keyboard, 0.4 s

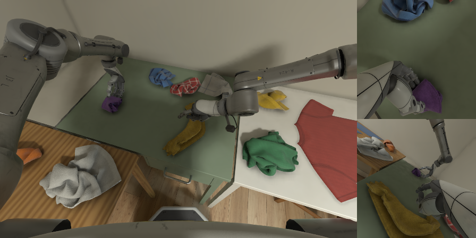R 72 548 389, -22 97 10, -88 -24 42, 0, tips 27 86 102, 31 119 131, 5 43 70, -11 41 64. L -331 562 564, -28 66 -70, -24 -75 -61, 45, tips 13 -20 134, 24 -81 135, 6 -81 135, -12 -81 131. Base. Head 0 53. Camera 1389, 0 80 59, 100 0 0

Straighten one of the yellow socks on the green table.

L> d12 r10 w14 i7 l2 x2 thumb 0 -1 0 index 0 1 0
